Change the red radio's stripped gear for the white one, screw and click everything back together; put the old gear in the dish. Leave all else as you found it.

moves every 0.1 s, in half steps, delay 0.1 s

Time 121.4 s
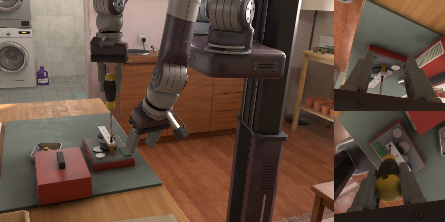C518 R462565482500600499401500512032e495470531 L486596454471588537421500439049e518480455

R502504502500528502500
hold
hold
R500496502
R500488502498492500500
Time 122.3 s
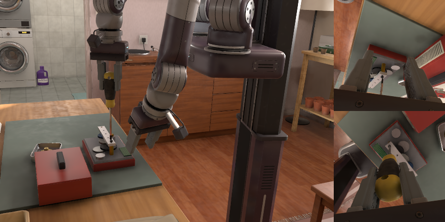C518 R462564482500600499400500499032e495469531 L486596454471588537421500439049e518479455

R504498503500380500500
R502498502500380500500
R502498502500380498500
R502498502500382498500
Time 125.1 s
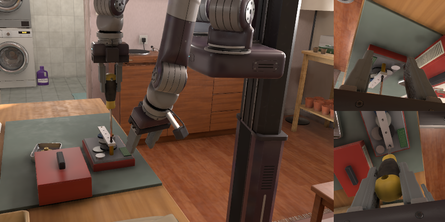C518 R462565482499600501598501520032e495470531 L486596454471588537421500439049e518480455

R502502502500622500500
R502502502498624500500
R502502502498624502500
R502502502500622502500
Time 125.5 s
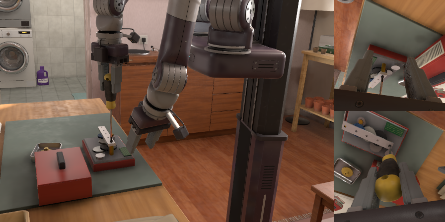C518 R462565482500600501577501436032e495471530 L486596454471588537421500439049e518480455

R502502502500622502500
R502502502498624502500
R502502502498624502500
R502502502498626502500
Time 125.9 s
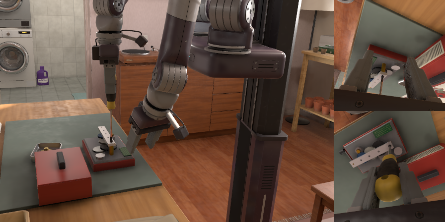C518 R462565482500600501499501400032e495470531 L486596454471588537421500439049e518480455

R502502500498624502500
R502502500500624502500
R500502500500622502500
R500502502498622502500
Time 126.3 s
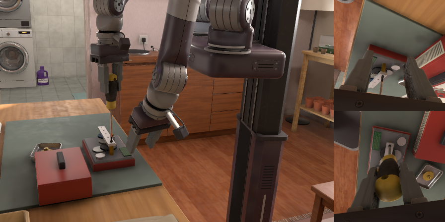C518 R462565482500600500421500439032e495470531 L486596454471588537421500439049e518480455

R501502504498622502500
R502502502498616502500
R502502502500574502500
R502502500500528500500
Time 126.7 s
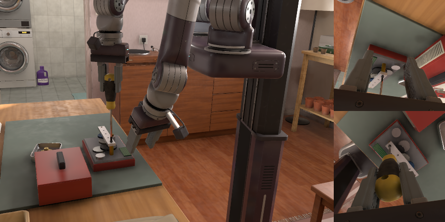C518 R462565482500600499402500521032e495470531 L486596454471588537421500439049e518480455

hold
R502502502
hold
R502494502
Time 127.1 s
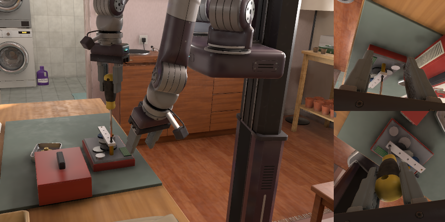C518 R462565482500600500406500533032e495470531 L486596454471588537421500439049e518480455

R502488502498492502500
R502488502500452500500
R504494503500406500500
R504498503500384500500
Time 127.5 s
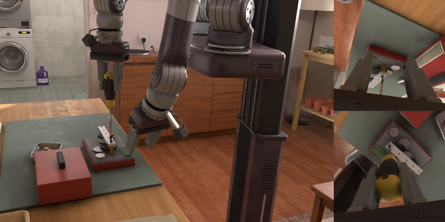C518 R462564482500600499402500519032e495469531 L486596454471588537421500439049e518480455

R502498502500380500500
R502498502500382498500
R502498502498382498500
R501498504498380498500
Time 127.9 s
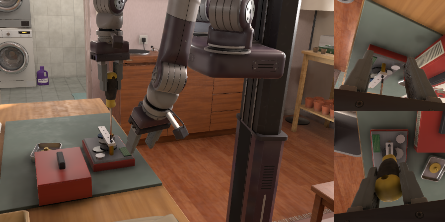C518 R462564482500600500422500437032e495470531 L486596454471588537421500439049e518479455

R501498504500378500500
R502496502500380500500
R504496503500380500500
R504498503500380500500
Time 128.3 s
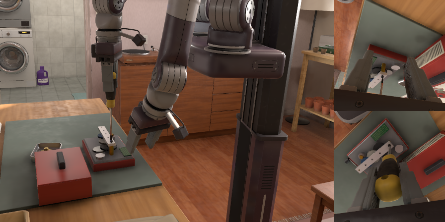C518 R462564482501600500510500400032e495470531 L486596454471588537421500439049e518479455

R501498504500380500500
R501498504500380500500
R502498502500380500500
R502498502500380500500
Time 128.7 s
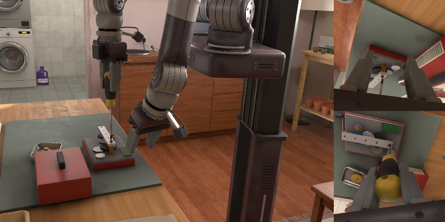C518 R462564482500600501577501436032e495470531 L486596454471588537421500439049e518479455

R502498502500380500500
R502498502500382500500
R502498502500380500500
R502496502500380500500
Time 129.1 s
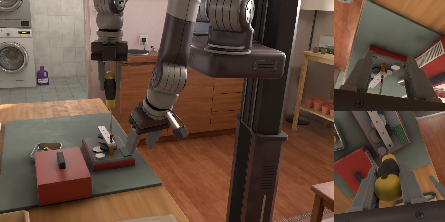C518 R462564482499600501598501520032e496470531 L486596454471588537421500439049e518480455

R502496502500378500500
R502498502500378500500
R502500502500392500500
R502506502498450500500
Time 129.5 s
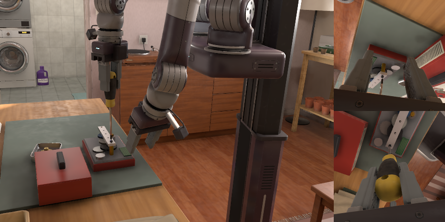C518 R462564482498600500537500593032e496469531 L486596454471588537421500439049e518480455

R502510502498512500500
R504506503500548500500
R502502502500564500500
R502502502500588500500
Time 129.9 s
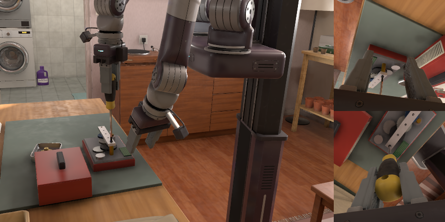C518 R462565482499600500540500592032e495470531 L486596454471588537421500439049e518480455

R502502502500608500500
R504502503500618502500
R504502503500624502500
R502502502500622500500
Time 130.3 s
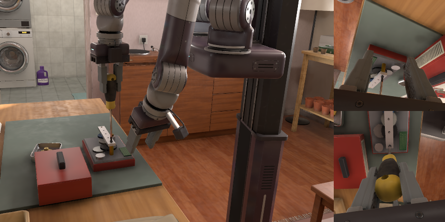C518 R462565482499600501591501541032e495470531 L486596454471588537421500439049e518480455

R502502502498622500500
R502502502498624500500
R502502502498622502500
R502502502500622502500
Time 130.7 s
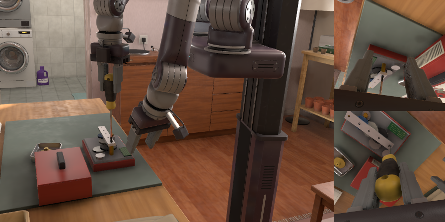C518 R462565482500600501589501455032e495471530 L486596454471588537421500439049e518480455

R502502500500622500500
R502502502498622500500
R502502502498626502500
R502502502498626502500
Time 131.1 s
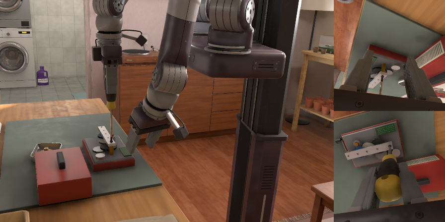C518 R462565482501600501522501402032e495471530 L486596454471588537421500439049e518480455

R502502500500622502500
R502502500500622502500
R502502502500624502500
R502502502498624502500
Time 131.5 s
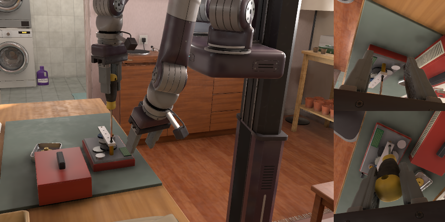C518 R462565482500600500437501422032e495471531 L486596454471588537421500439049e518480455

R500502502498622502500
R500502502500624502500
R500502502500616502500
R502502502500574502500
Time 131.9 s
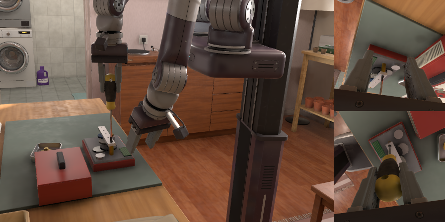C518 R462565482500600499400500501032e495470531 L486596454471588537421500439049e518480455

hold
hold
hold
R502494502
R502488502500494500500
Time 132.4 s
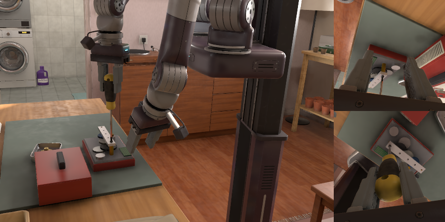C518 R462565482500600499405500533032e495470531 L486596454471588537421500439049e518480455

R502488502500452500500
R502494502498406500500
R502498502498384500500
R502498502500382500500
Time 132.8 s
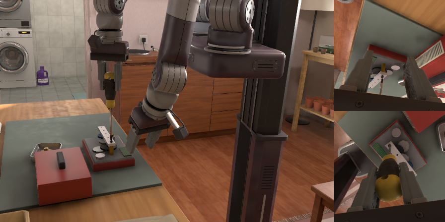C518 R462564482500600499401500488032e495469531 L486596454471588537421500439049e518479455

R504498503500380500500
R504498503500380498500
R502496502500380498500
R501496504500382500500
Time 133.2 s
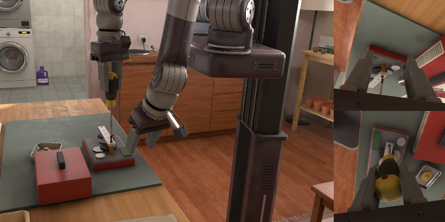C518 R462564482500600500438500422032e495470531 L486596454471588537421500439049e518479455

R501498504498380500500
R502498502500378498500
R502498502500380498500
R502498502500380500500
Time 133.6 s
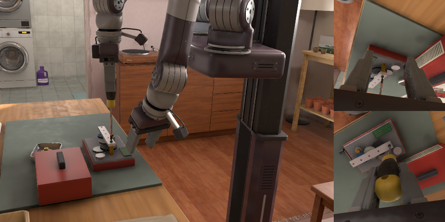C518 R462564482501600501521500402032e495470531 L486596454471588537421500439049e518479455

R502498502498378500500
R502496502500380500500
R502496502500380500500
R502498502500380500500
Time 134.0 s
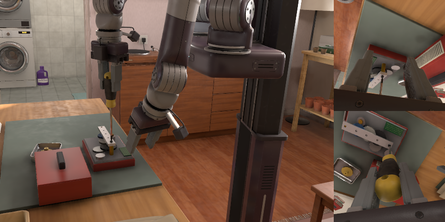C518 R462564482500600501589500455032e495470531 L486596454471588537421500439049e518479455

R502498502498380500500
R502498502498378500500
R502498502500380500500
R504498503500380500500
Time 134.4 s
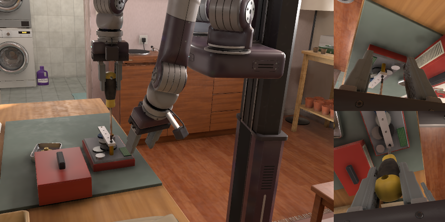C518 R462564482499600500591501541032e495470531 L486596454471588537421500439049e518480455

R504498503500380500500
R502498502500390500500
R501504504500448500500
R501510504498512500500
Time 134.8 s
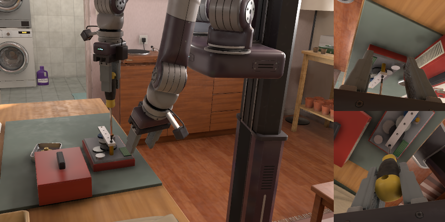C518 R462564482499600500524500597032e496470531 L486596454471588537421500439049e518480455

R502508502498548500500
R502502502500562500500
R502502502500586502500
R502502502500610502500
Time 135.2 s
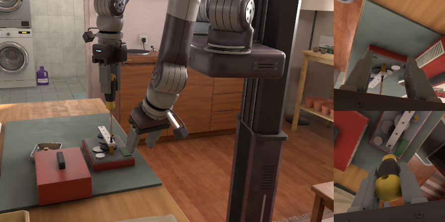C518 R462565482499600500550500586032e495470531 L486596454471588537421500439049e518480455

R502502502500622500500
R502502502500622500500
R502502502500622500500
R502502502500624502500
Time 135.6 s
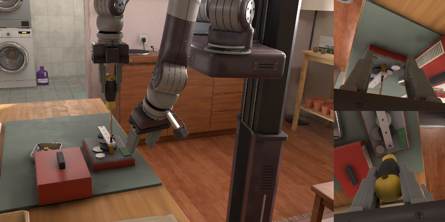C518 R462566482499600501598501521032e495471531 L486596454471588537421500439049e518480455

R504502503500622502500
R502502502500624502500
R502502502498624500500
R502502502498622500500
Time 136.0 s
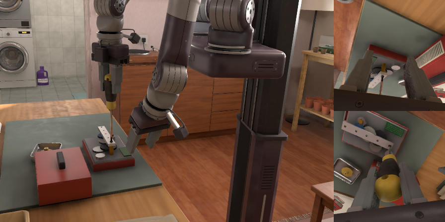C518 R462566482500600501577501436032e495471530 L486596454471588537421500439049e518480455

R502502502500624502500
R502502500500622502500
R502502502500624502500
R502502502498622502500
